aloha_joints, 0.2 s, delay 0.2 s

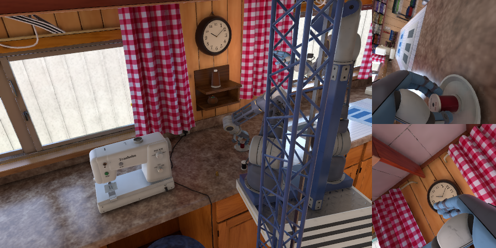R joints 15 3 -8 122 115 88 -55, 618 -94 584, 9 99 9, 91 -11 41, 81, tips 13 -10 103, 18 89 104, 3 90 105, -11 90 102. L joints -39 70 -54 105 -68 -79 13, 720 23 40, 34 0 -94, 0 100 0, 27, tips 13 -19 105, 20 -59 106, 5 -59 106, -8 -36 47. Torso joints 709. Camera -547 540 833, 90 -12 -42, -17 -98 -8
[-0.677, 1.224, -0.949, 1.826, -1.192, -1.371, 0.231, 0.34, 0.013, -0.019, 0.105, 0.020, -0.059, 0.106, 0.005, -0.059, 0.106, -0.008, -0.036, 0.047, 0.268, 0.046, -0.141, 2.137, 2.005, 1.530, -0.961, 1.00, 0.013, -0.010, 0.103, 0.018, 0.089, 0.104, 0.003, 0.090, 0.105, -0.011, 0.090, 0.102, 0.709]

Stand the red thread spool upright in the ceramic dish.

[-0.676, 1.225, -0.947, 1.826, -1.191, -1.371, 0.230, 0.54, 0.012, -0.011, 0.104, 0.020, -0.067, 0.105, 0.005, -0.067, 0.105, -0.008, -0.035, 0.051, 0.268, 0.046, -0.141, 2.137, 2.005, 1.529, -0.960, 1.00, 0.013, -0.010, 0.103, 0.018, 0.089, 0.104, 0.003, 0.090, 0.105, -0.011, 0.090, 0.102, 0.709]
